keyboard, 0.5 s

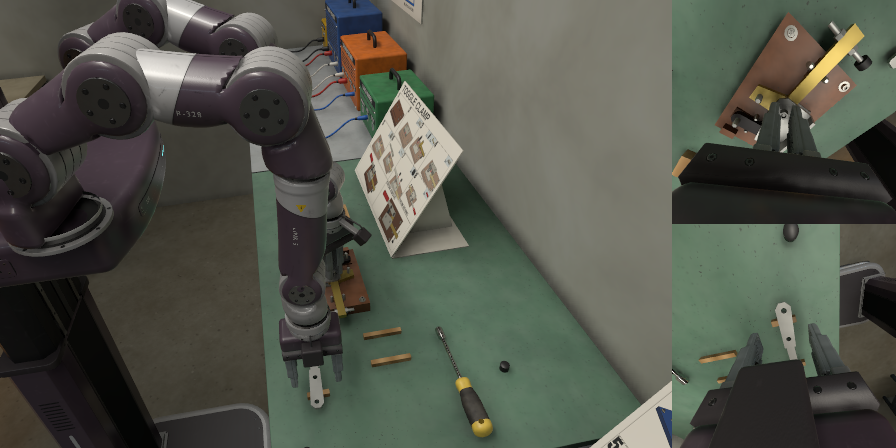R -73 699 519, 1 100 0, -99 1 -12, 63. L -47 702 787, 0 100 0, -78 0 -63, 15. Base. Camera 758, -3 59 80, 100 6 0

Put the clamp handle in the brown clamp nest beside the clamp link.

L> d1 e1 x15
